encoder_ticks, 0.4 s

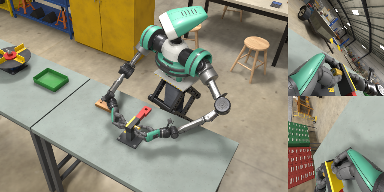R joints 41 13 -37 75 81 -55 70, 551 92 111, -23 97 0, 69 16 -71, 0, tips 23 46 121, 24 54 126, 6 57 126, -10 43 56, -22 42 51. L joints 37 65 -66 98 -130 -25 -79, 527 167 113, 24 -97 0, -97 -24 0, 15, tips 16 -30 124, 23 -58 125, 7 -61 124, -10 -43 56, -22 -42 50. Torso joints 307. Base. Camera 1393 1058 1482, -53 -52 -66, -71 70 2
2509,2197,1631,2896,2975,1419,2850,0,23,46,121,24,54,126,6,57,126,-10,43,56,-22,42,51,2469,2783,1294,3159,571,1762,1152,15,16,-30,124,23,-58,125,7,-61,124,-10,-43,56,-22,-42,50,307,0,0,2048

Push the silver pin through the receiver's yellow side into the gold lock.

2508,2200,1636,2895,2984,1411,2844,1,20,72,106,19,34,116,4,35,114,-10,43,56,-21,41,51,2468,2791,1291,3160,568,1758,1156,0,19,-66,107,20,-41,118,6,-45,117,-10,-43,56,-22,-42,50,307,0,0,2048
